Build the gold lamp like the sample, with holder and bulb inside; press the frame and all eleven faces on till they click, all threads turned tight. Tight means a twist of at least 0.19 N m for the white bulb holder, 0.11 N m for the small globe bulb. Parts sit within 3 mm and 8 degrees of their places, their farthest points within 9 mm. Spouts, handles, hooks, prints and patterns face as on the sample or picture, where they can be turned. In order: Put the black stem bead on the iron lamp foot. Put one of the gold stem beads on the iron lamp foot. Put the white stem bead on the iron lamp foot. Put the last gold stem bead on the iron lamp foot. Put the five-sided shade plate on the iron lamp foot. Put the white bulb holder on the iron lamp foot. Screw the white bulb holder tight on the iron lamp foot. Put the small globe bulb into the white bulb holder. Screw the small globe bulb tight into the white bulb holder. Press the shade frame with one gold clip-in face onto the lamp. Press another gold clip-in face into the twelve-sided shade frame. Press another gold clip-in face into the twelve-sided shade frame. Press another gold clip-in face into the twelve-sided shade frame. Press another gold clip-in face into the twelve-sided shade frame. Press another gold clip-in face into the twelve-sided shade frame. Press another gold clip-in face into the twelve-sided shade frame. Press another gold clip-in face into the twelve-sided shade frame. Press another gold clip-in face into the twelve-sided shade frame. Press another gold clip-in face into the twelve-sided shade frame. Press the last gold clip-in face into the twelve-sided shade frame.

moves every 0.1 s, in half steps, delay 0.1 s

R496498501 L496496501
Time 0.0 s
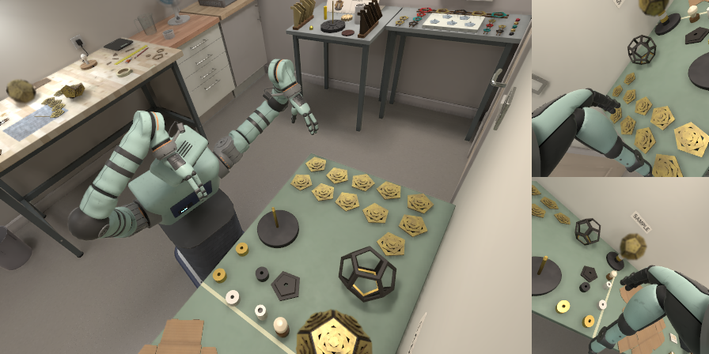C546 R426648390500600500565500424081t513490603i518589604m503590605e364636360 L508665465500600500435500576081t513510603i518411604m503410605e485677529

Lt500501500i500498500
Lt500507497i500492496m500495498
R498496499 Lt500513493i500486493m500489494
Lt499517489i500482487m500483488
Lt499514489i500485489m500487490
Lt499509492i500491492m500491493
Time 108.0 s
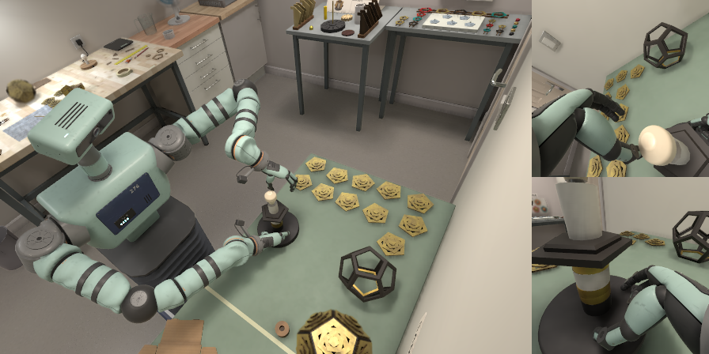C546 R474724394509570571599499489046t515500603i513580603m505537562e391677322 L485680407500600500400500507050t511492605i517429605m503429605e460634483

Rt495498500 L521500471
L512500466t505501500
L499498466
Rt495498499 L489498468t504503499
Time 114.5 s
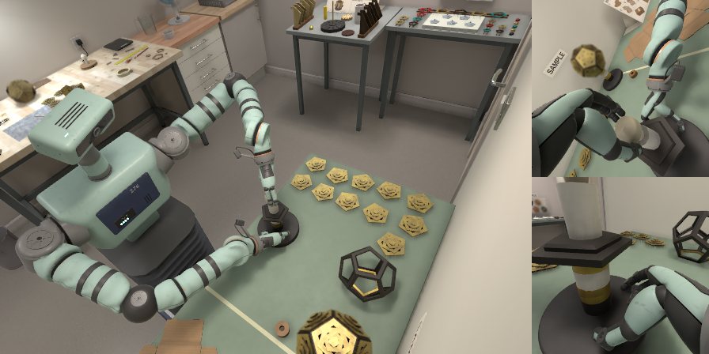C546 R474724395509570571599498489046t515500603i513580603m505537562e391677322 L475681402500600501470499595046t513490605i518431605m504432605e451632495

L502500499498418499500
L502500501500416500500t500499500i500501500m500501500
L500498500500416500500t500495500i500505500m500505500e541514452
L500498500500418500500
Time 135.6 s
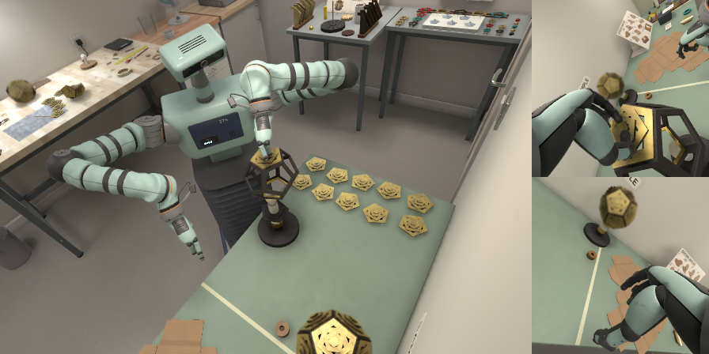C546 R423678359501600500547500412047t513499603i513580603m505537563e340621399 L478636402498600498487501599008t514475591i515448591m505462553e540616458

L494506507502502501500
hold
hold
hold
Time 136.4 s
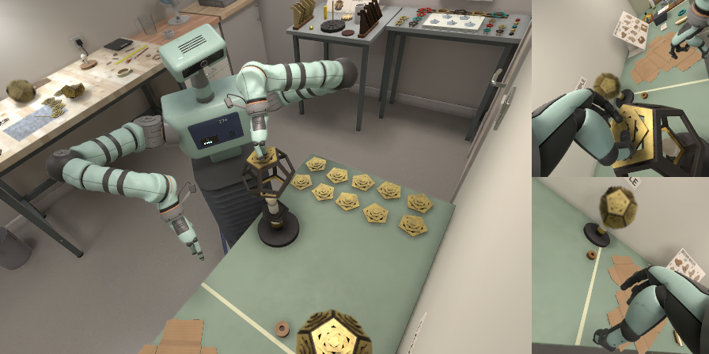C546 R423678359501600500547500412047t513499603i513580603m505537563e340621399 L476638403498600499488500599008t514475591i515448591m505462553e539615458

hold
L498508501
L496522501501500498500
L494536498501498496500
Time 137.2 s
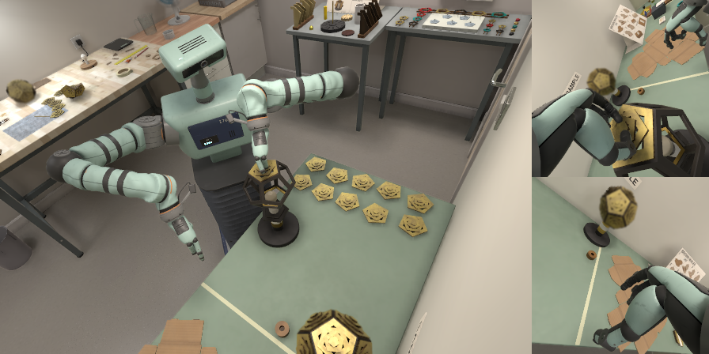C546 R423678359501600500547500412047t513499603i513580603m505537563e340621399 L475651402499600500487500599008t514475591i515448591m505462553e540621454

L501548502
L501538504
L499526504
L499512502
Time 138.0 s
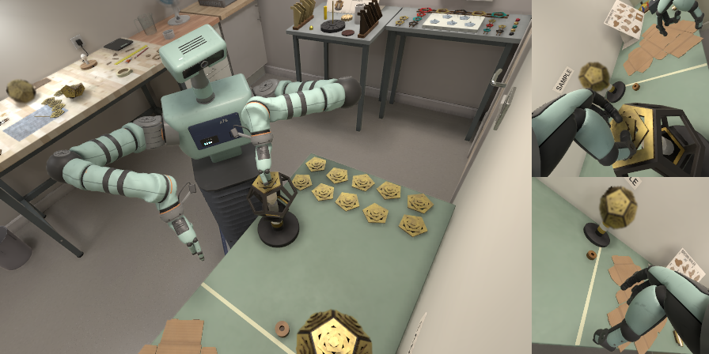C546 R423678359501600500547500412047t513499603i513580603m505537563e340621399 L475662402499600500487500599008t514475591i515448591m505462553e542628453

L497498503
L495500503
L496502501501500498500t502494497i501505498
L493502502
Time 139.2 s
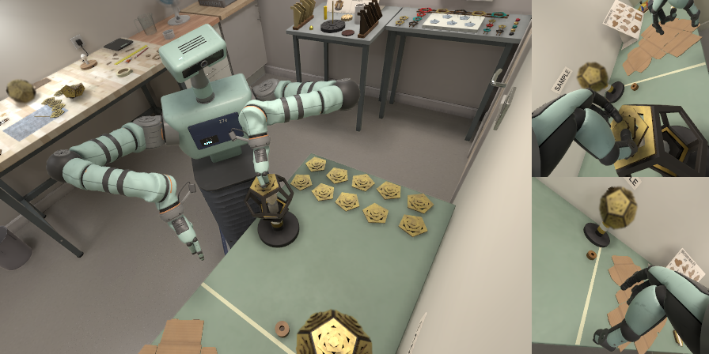C546 R423678359501600500547500412047t513499603i513580603m505537563e340621399 L473665403500600499487501599008t516475590i515448591m505462553e541629451

L509508498
L507508498
hold
hold
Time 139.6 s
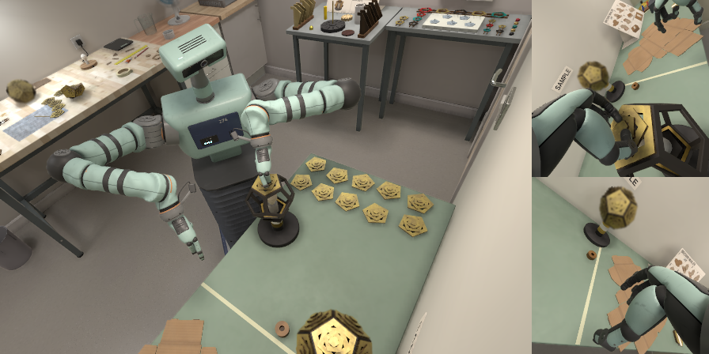C546 R423678359501600500547500412047t513499603i513580603m505537563e340621399 L475665402500600499487501599008t516475590i515448591m505462553e542629452

L502506501
L502504501
L502498501
L502494501
L501488502
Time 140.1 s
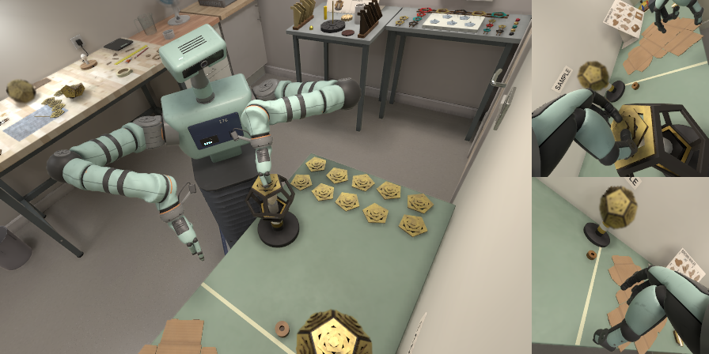C546 R423678359501600500547500412047t513499603i513580603m505537563e340621399 L475665402500600500487500599008t515475590i515448591m505462553e542629452

L499482504
L496484505
L499488504
hold
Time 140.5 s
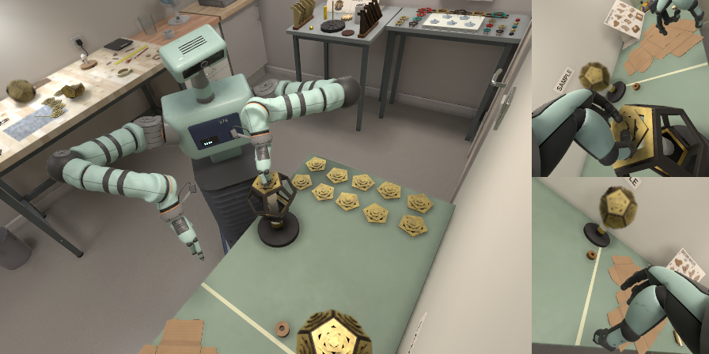C546 R423678359501600500547500412047t513499603i513580603m505537563e340621399 L475663402500600500487500599008t515475590i515448592m505462553e542627453

hold
hold
hold
hold
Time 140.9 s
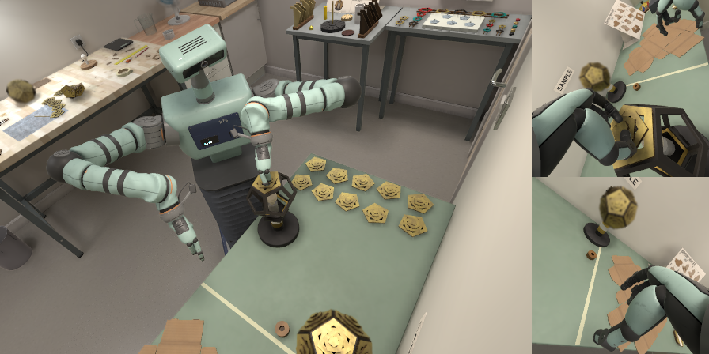C546 R423678359501600500547500412047t513499603i513580603m505537563e340621399 L475662402500600500487500599008t515475590i515448592m505462553e542627453

hold
hold
hold
hold
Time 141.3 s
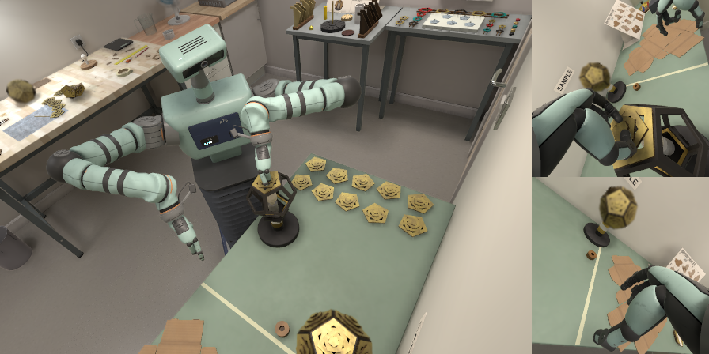C546 R423678359501600500547500412047t513499603i513580603m505537563e340621399 L475662402500600500487500599008t515475590i515448592m505462553e542627453

L498498501500502500500
L496500499
L496502499500502500500
L498504499500504500500
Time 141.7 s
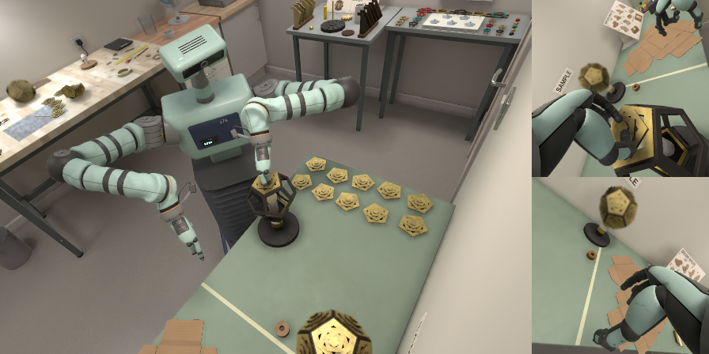C546 R423678359501600500547500412047t513499603i513580603m505537563e340621399 L475663402500600500488500599008t515475590i515448592m505462553e541628452

L498504499500504500500
L498502499
L498502501500502500500
L500502500
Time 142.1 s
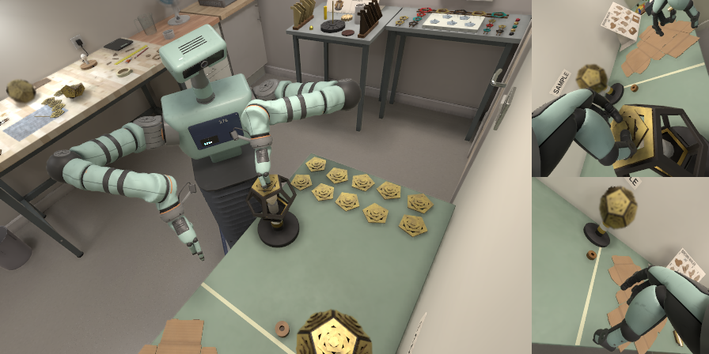C546 R423678359501600500547500412047t513499603i513580603m505537563e340621399 L474664401500600500491500600008t515475590i515448592m505462553e541629452

L502502499
L501502502
L502498507
L500496508
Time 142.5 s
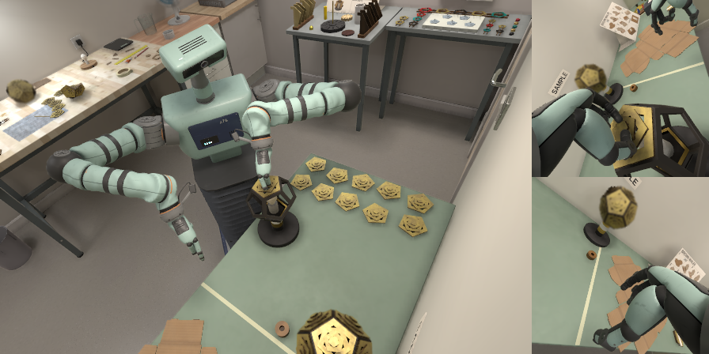C546 R423678359501600500547500412047t513499603i513580603m505537563e340621399 L475665401500600500491500600008t515475590i515448592m505462553e542630452

L496496507
L494498505
L494498500
L496496499
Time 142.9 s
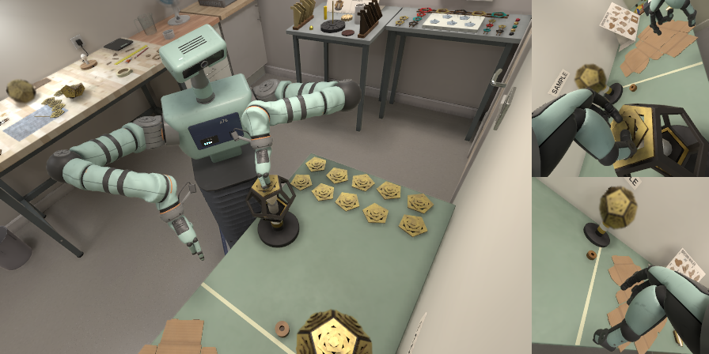C546 R423678359501600500547500412047t513499603i513580603m505537563e340621399 L474665402500600500491500600008t515475590i515448592m505462553e542630452

L499496498
L501496498
L502496499
L504496501
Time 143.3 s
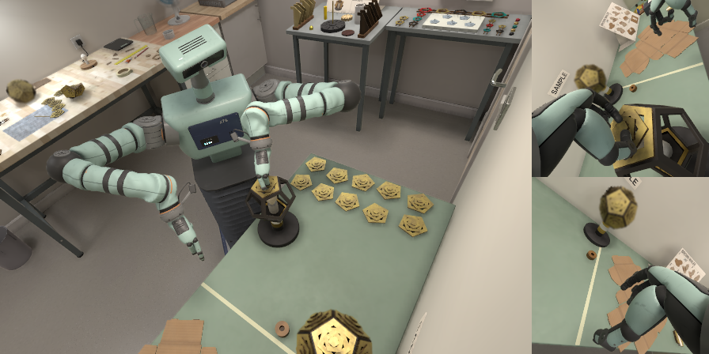C546 R423678359501600500547500412047t513499603i513580603m505537563e340621399 L474665401500600500491500600008t515475590i515448592m505462553e541630451

L503498503
hold
L498500506
L500502508
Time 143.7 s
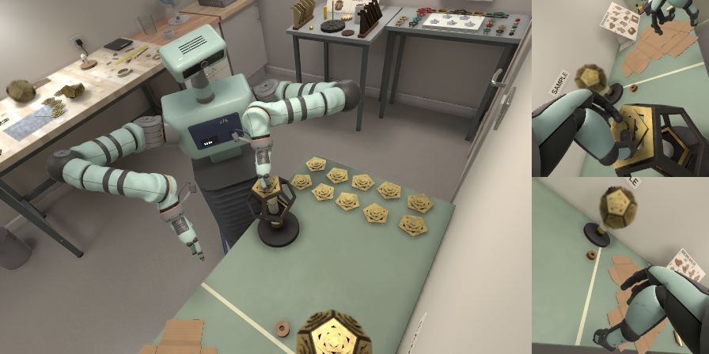C546 R423678359501600500547500412047t513499603i513580603m505537563e340621399 L475665401500600500491500600008t515475590i515448592m505462553e542630452

L504502509
L504502507
L502500507
hold
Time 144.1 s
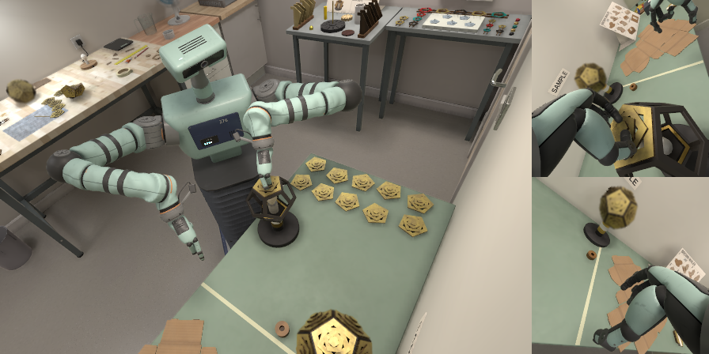C546 R423678359501600500547500412047t513499603i513580603m505537563e340621399 L475666402500600500491500600008t515475590i515448591m505462553e543631453

hold
L499500502
L499502502
L499506502
L499512502
L499516502e502520494
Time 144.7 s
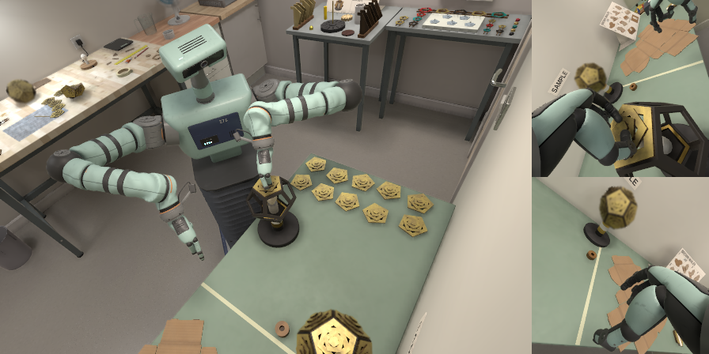C546 R423678359501600500547500412047t513499603i513580603m505537563e340621399 L475667402500600500491500600008t515475590i515448591m505462553e543631453

L499518502
L499520502
L500522500
hold
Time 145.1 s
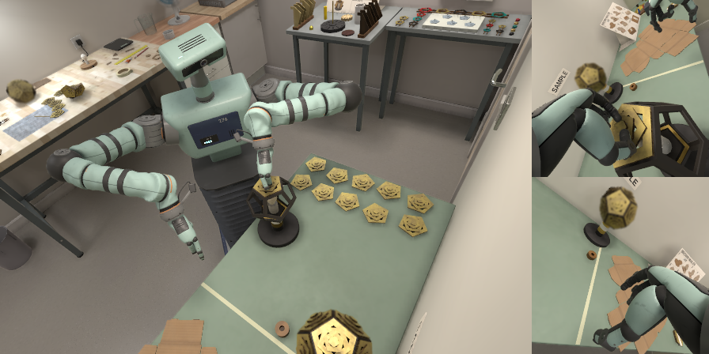C546 R423678360501600500547500412047t513499603i513580603m505537563e340621399 L475667402500600499491501600007t515475589i515447590m505462553e543632453

hold
L500506500t500498500i500503500
L500494500t500500501i500501500
L499490502t500501500i500499500
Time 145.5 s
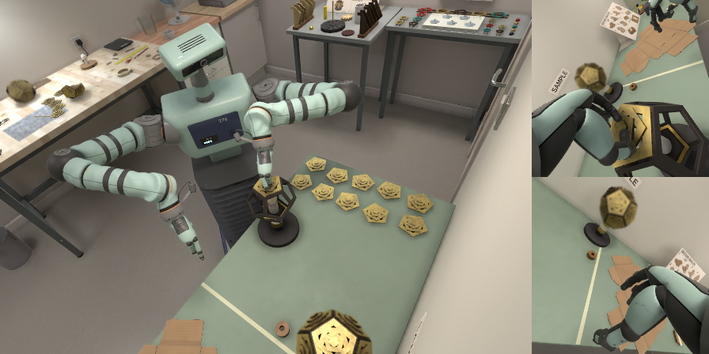C546 R423678359501600500547500412047t513499603i513580603m505537563e340621399 L475667402500600500491500600008t515475589i515447590m505462553e543632453

Lt500502499i500497500
Li500497500
L499494504
L499490502t500501501i500498501m500501504
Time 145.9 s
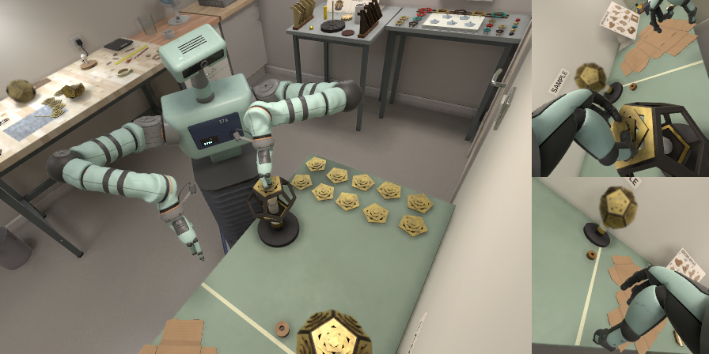C546 R423678359501600500547500412047t513499603i513580603m505537563e340621399 L475666402500600500491500600010t515477589i515445590m505462553e543631453

L502482501i499498501m500500505
L508470500t499501501m500500505
L520466502m500500505
L554486499m500501504
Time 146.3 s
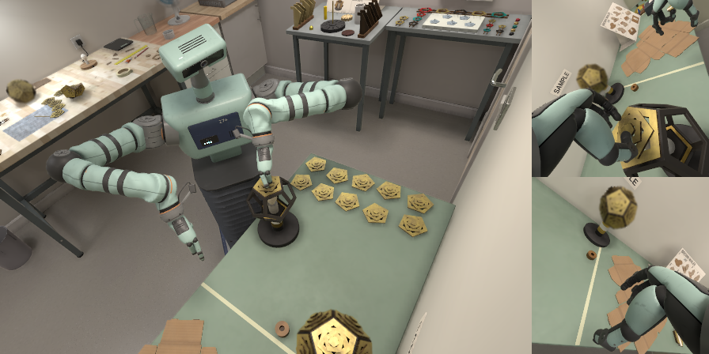C546 R423678359501600500547500412047t513499603i513580603m505537563e340621399 L476663402500600500491500600012t515478590i514443591m505462558e543629454

L588512497m500501503
L604528495
L608538494500502500500m500500501
L606542493
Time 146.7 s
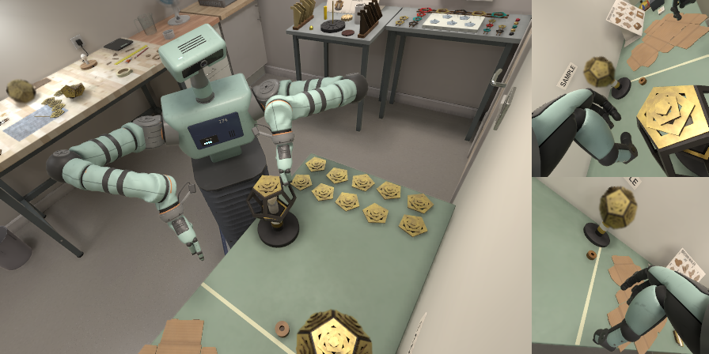C546 R423678359501600500547500412047t513499603i513580603m505537563e340621399 L493664401500600500491500600012t514478590i514443591m505464562e551634467

L602542494
L600542494
L600542494499502498500
L600544494499504498500
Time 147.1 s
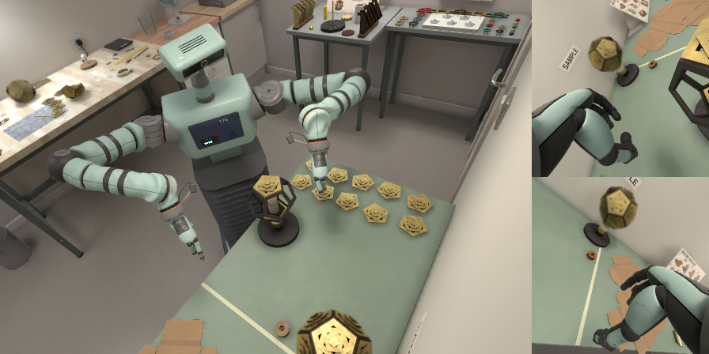C546 R423678359501600500547500412047t513499603i513580603m505537563e340621399 L517674399499600500492500600012t514478590i514443591m505463562e557639484

L600546492
L600546494500502500500
L600546494
L600546494499502498500
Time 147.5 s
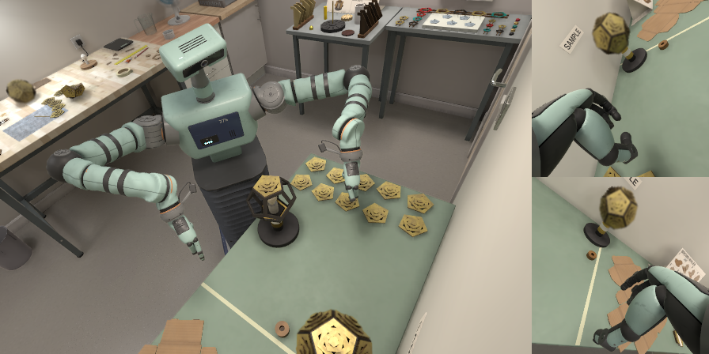C546 R423678359501600500547500412047t513499603i513580603m505537563e340621399 L539685397499600500495500600012t514478590i514443591m505463562e558642492

L597548495
L596548493501502498500
L596550493
L594552492500502500500
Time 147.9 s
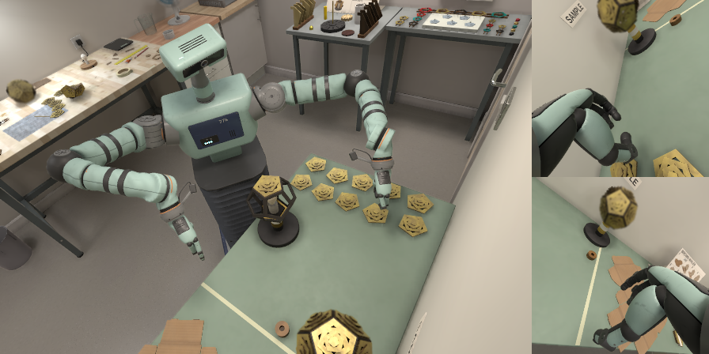C546 R423678359501600500547500412047t513499603i513580603m505537563e340621399 L562696395500600500496500600012t514478590i514443591m505463562e558647492

L592552491
L588554492
L577552493
L549540496499502498500
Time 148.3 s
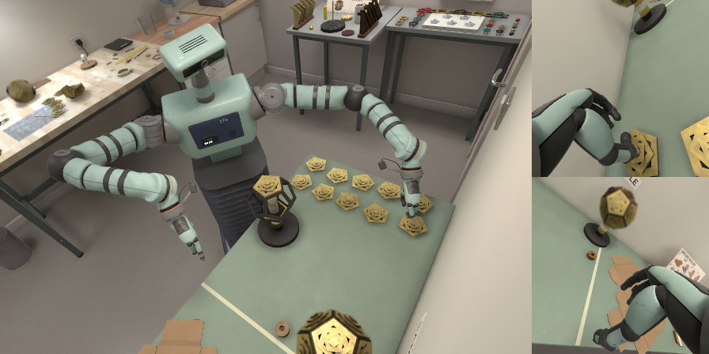C546 R423678359501600500547500412047t513499603i513580603m505537563e340621399 L584709393499600500497500600012t514478590i514443591m505463562e557658484

L520526497
L502508499
L496498501
hold
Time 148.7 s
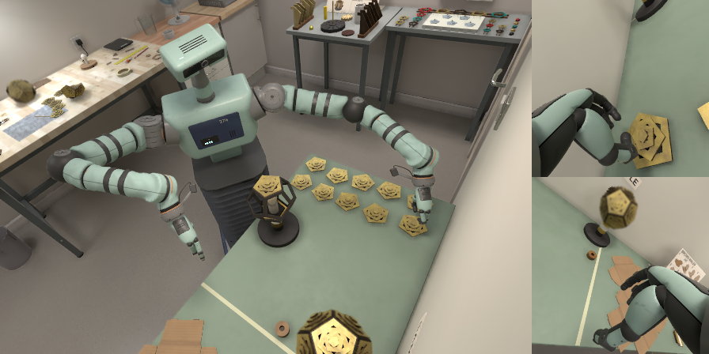C546 R423678359500600500547500412047t513499603i513580603m505537563e340621399 L592716393499600500498500600012t514478590i514443591m505463562e556664478

hold
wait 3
L496494501
hold
hold
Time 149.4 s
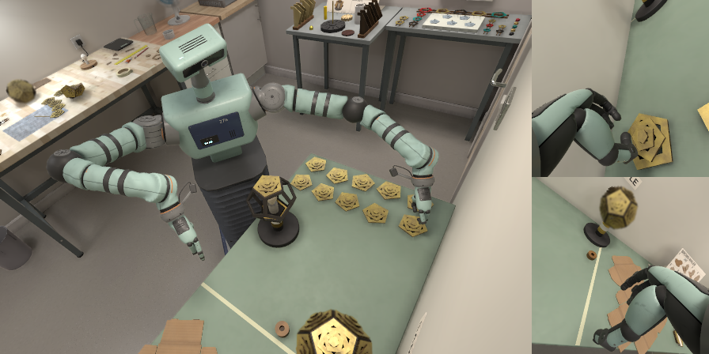C546 R423678359501600500547500412047t513499603i513580603m505537563e340621399 L591716393500600500498500600012t514478590i514443591m505463562e556664478

hold
L498504501
L498514501
L497526503500498500500
L496536505
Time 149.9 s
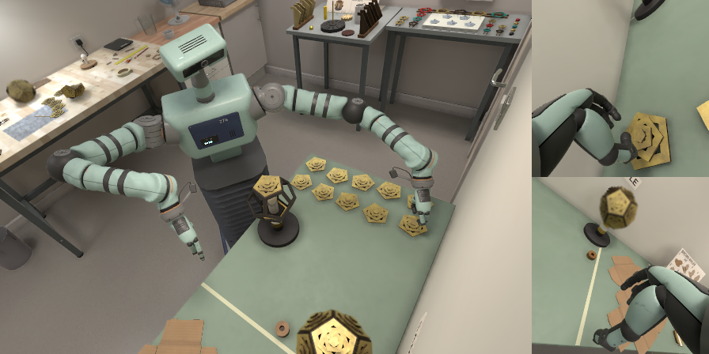C546 R423678359501600500547500412047t513499603i513580603m505537563e340621399 L591718393500600500498500600012t514478590i514443591m505463562e555665478

L497534503
L497526503
L497518503
L498508501
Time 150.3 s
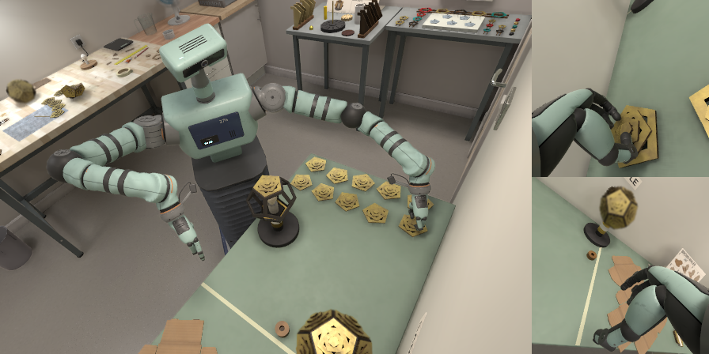C546 R423678359500600500547500412047t513499603i513580603m505537563e340621399 L591726393500600500497500600012t514478590i514443591m505463562e554669477

L496500501
hold
L498496501
Lt501498500i500502500
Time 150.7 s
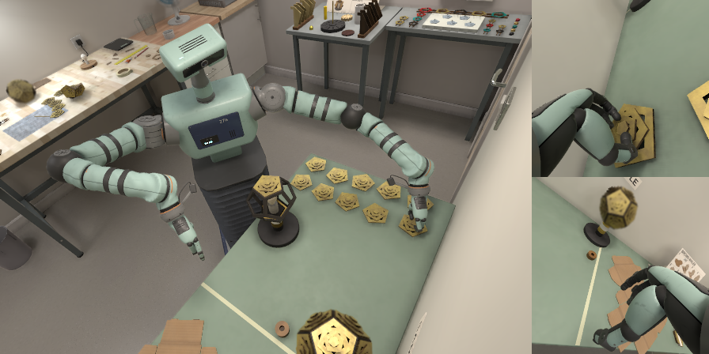C546 R423678359501600500547500412047t513499603i513580603m505537563e340621399 L591727393500600500497500600012t514478590i514443591m505463562e554670477

Lt501495500i501504500
Li501504500
Li500504500
Li500504500
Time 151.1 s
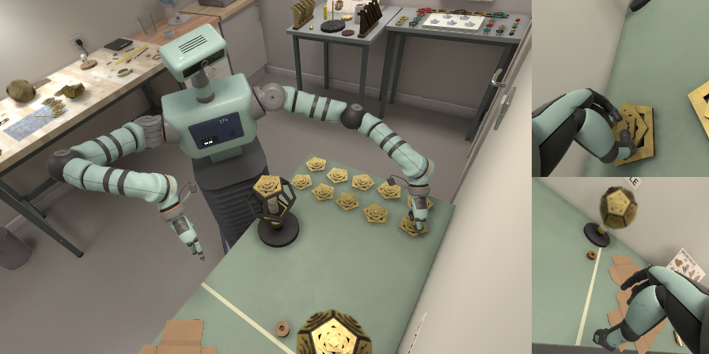C546 R423678359500600500547500412047t513499603i513580603m505537563e340621399 L591727393500600500497500600007t515475590i515446591m505463562e554670477

Lt500501499i500502499
Lt500500499m500500498
Lt500498499i501503499m500500497
hold
Lm500500497
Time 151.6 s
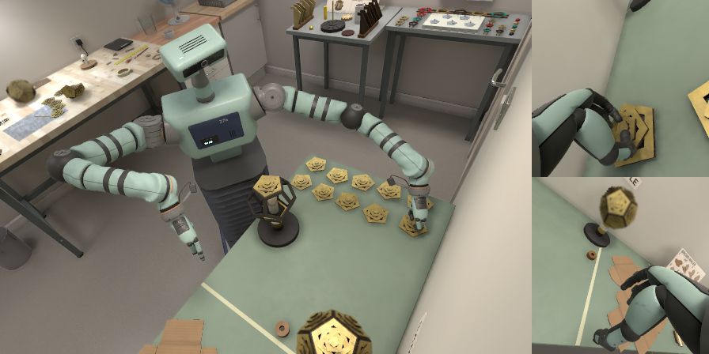C546 R423678359500600500547500412047t513499603i513580603m505537563e340621399 L591727393500600500497500600007t515475590i515447591m505463560e554670477

Lt500497499i500503499
Rt500501498i500497497 Lm500500497
R499494502t500506493i500491490 L497494503
R503490503t500511488i500488489 L497488503
R512478503500502500500t500512490i500489492 L498474501
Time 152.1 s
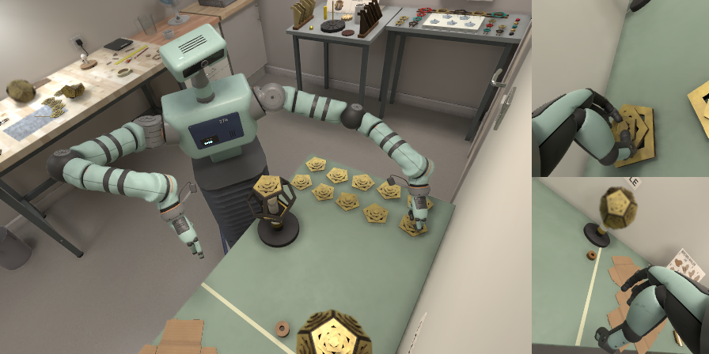C546 R423677359500600500547500412039t513503599i513573597m505537563e340621399 L591727393500600500497500600007t514475590i515448592m505463556e554670477

R520468502500506500500t500510493i501490496 L498456501
R530456503500510500500t501510498i501491499 L498430501
R536448504500512500500t501505499i501495499 L498414501
R538446505500514500500i500496500 L497428503
